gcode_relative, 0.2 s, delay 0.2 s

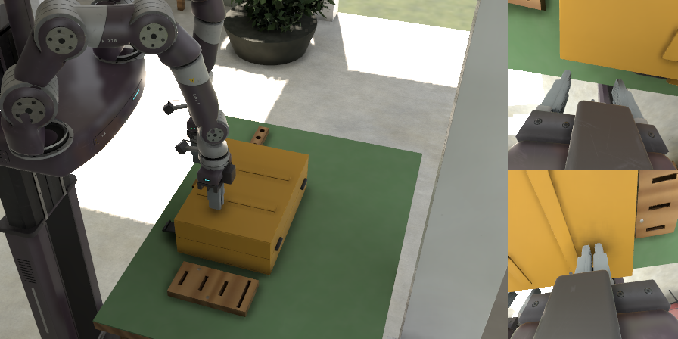R 372 -16 134, 0 0 -100, -5 -100 0, 8. L 255 219 87, 0 0 -100, -4 -100 0, 69. Base. Camera 773 -1083 1177, -21 74 -64, 96 28 0

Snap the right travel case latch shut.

T1 G91 G1 X-38.9 Y5.5 Z8.3 A0.0 B-0.1 C-0.6 S8.8
T2 G91 G1 X14.0 Y-3.9 Z27.6 A0.0 B0.0 C-0.3 S3.8
